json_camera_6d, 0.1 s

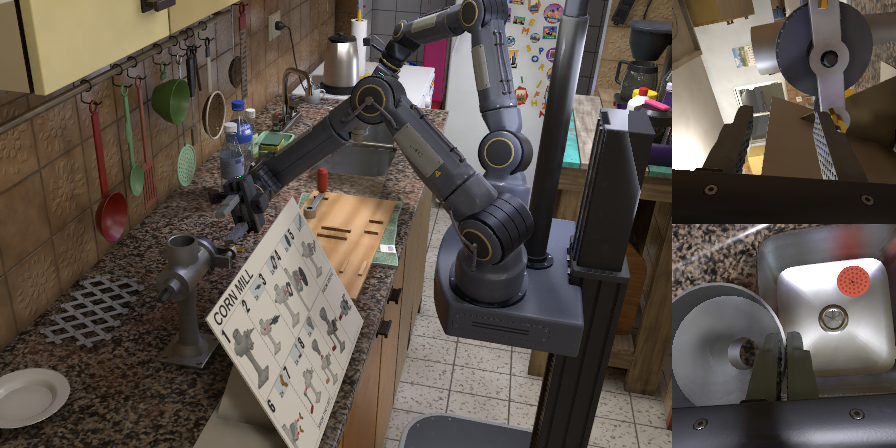R 83 -358 2094, -53 73 44, 23 -37 90, 4. L -207 4 1368, -24 44 -87, 23 89 39, 46. Base. Camera 853, 3 -89 -46
{"right": {"position": [0.083, -0.358, 2.094], "rotation": [-0.818, -0.575, -0.026, 0.233, -0.372, 0.899], "gripper": 0.004}, "left": {"position": [-0.207, 0.004, 1.368], "rotation": [-0.944, 0.105, 0.314, 0.229, 0.892, 0.390], "gripper": 0.046}, "base": [0.000, 0.000, 0.000]}

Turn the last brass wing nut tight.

{"right": {"position": [0.082, -0.358, 2.094], "rotation": [-0.817, -0.576, -0.025, 0.233, -0.370, 0.900], "gripper": 0.000}, "left": {"position": [-0.211, 0.019, 1.377], "rotation": [-0.967, -0.027, 0.252, 0.087, 0.899, 0.429], "gripper": 0.046}, "base": [0.000, 0.000, 0.000]}
